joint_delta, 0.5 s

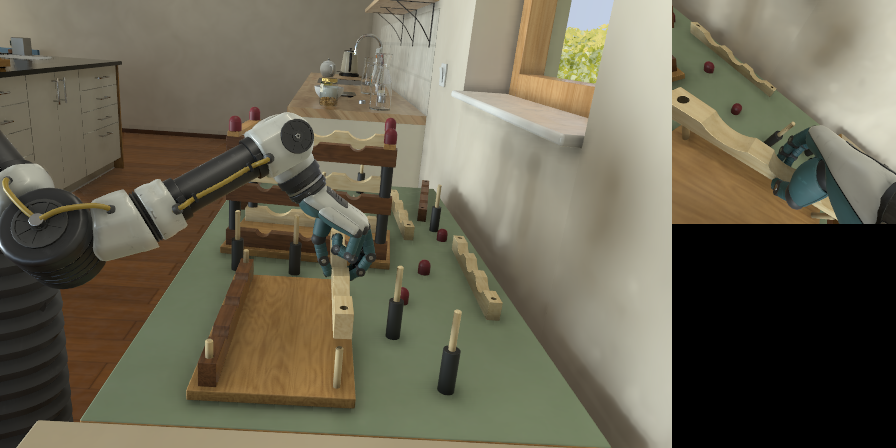R joints 33 50 89 -147 83 -153, 550 -447 120, 0 0 -100, 86 -51 -1, 19, tips 15 30 124, 24 64 125, 7 65 124, -10 38 59, -22 41 52. Torso joints 248. Base. Camera 135 -1102 455, 50 81 -32, 86 -50 7

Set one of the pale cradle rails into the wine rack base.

R485483490476484506485t501515496i498491497m500494498r500500500l500500500 B500500500
